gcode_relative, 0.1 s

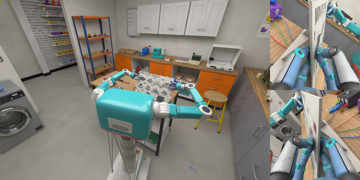R 502 -306 217, 36 91 -21, 17 -28 -94, 1, tips 0 -8 121, 6 0 122, 0 6 123, -9 0 122. L 589 54 211, -13 -97 -20, -27 -16 95, 1, tips 0 8 121, 6 0 123, 0 -6 122, -9 0 121. Base. Camera -622 -285 806, 81 27 -52, 31 -95 -1

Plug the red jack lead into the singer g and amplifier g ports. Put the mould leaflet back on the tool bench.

T1 G91 G1 X-1.5 Y-0.1 Z-1.9 A-0.2 B-0.6 C-0.2 S0.0
T1 M100 (index) 0.0 0.0 -1.0
T1 M100 (ring) 0.0 0.0 -1.0
T2 G91 G1 X-0.5 Y0.9 Z-1.3 A-0.1 B-0.3 C0.1 S0.0
T2 M100 (ring) -1.0 0.0 1.0
